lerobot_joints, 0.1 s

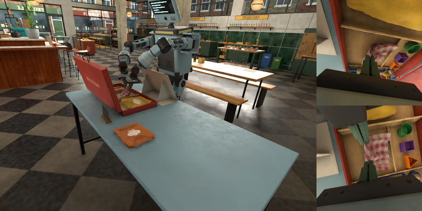R joints 87 15 -111 67 96 -43 -42, 539 -33 85, 13 35 -93, 99 1 14, 3. L joints 101 6 -140 68 -47 27 -55, 539 40 86, 13 -34 -93, 99 0 13, 3. Torso joints 511. Base. Camera 1273 1326 588, -59 -69 -41, -77 63 4
{"right_j1.pos": 87.1, "right_j2.pos": 15.2, "right_j3.pos": -110.8, "right_j4.pos": 67.5, "right_j5.pos": 95.8, "right_j6.pos": -42.9, "right_j7.pos": -42.1, "right_grip.pos": 2, "left_j1.pos": 101.1, "left_j2.pos": 6.4, "left_j3.pos": -140.0, "left_j4.pos": 67.8, "left_j5.pos": -47.3, "left_j6.pos": 26.9, "left_j7.pos": -54.7, "left_grip.pos": 2, "t1.pos": 511.4, "forward.pos": 0.0, "left.pos": 0.0, "turn_left.pos": 0.0}

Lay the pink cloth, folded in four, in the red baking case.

{"right_j1.pos": 85.3, "right_j2.pos": 14.7, "right_j3.pos": -109.7, "right_j4.pos": 65.6, "right_j5.pos": 98.5, "right_j6.pos": -44.6, "right_j7.pos": -44.7, "right_grip.pos": 4, "left_j1.pos": 98.5, "left_j2.pos": 7.5, "left_j3.pos": -137.2, "left_j4.pos": 66.4, "left_j5.pos": -48.7, "left_j6.pos": 30.1, "left_j7.pos": -55.0, "left_grip.pos": 5, "t1.pos": 512.1, "forward.pos": 0.0, "left.pos": 0.1, "turn_left.pos": 0.0}
